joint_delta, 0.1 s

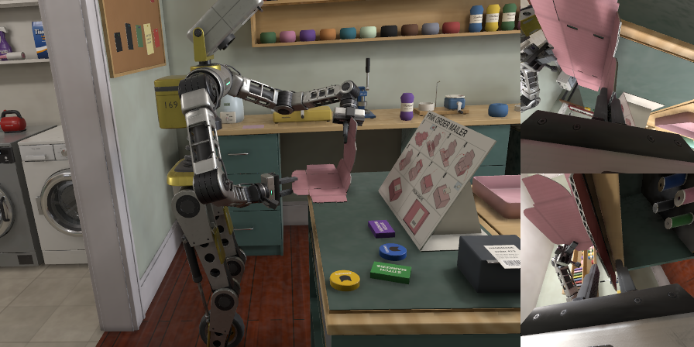R joints 12 40 -86 106 -93 -52 29, 327 -34 871, 84 54 0, 0 0 -100, 30. L joints 61 24 -50 68 90 -88 -53, 528 70 1001, -11 -61 -79, 99 0 -14, 2. Torso joints 479. Base. Camera 323 -1507 1375, -7 95 -30, 100 6 -5

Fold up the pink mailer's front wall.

R482501524504529469478500 L498501497504496503504498 B500500500
